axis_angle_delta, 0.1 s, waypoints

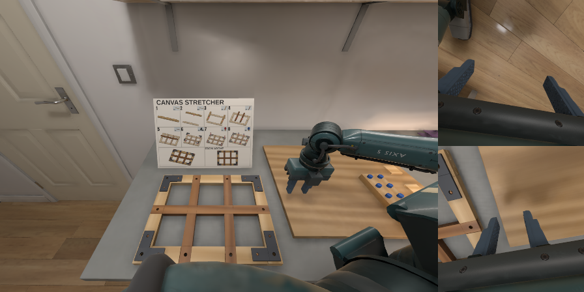R 301 -370 919, 0 0 -100, -34 -94 0, 39. L 21 369 402, 1 -1 -100, -1 100 -1, 110. Base. Head -20 39. Camera 110 -29 1343, 73 -27 -63, -34 -94 0

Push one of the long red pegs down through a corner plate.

right position: -5.4 -8.3 0.0; rotation: -0.99 -0.10 -0.10 0.3
left position: 0.1 0.1 0.0; rotation: 0.51 0.51 -0.69 0.7
base: 0.0 0.0 0.0
head: 0.1 0.1
